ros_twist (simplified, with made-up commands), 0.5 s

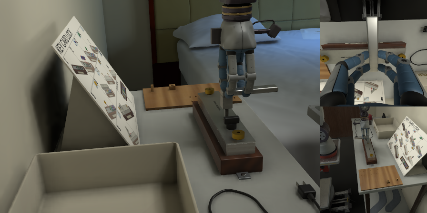R 639 19 932, 0 0 -100, 0 100 0, 15, tips 18 -16 145, 18 15 145, -18 16 145, -18 -15 145. Camera 855 799 1205, -6 -93 -36, -99 9 -5

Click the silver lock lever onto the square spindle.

twist: {linear: {x: 0.000, y: 0.000, z: -0.027}, angular: {x: -0.01, y: -0.01, z: 0.00}}
gripper: {position: 0.000}
thumb: {thumb_x: 0.000, thumb_y: 0.000, thumb_z: 0.000}
index: {index_x: 0.000, index_y: 0.000, index_z: 0.000}
middle: {middle_x: 0.000, middle_y: 0.000, middle_z: 0.000}
ring: {ring_x: 0.000, ring_y: 0.000, ring_z: 0.000}
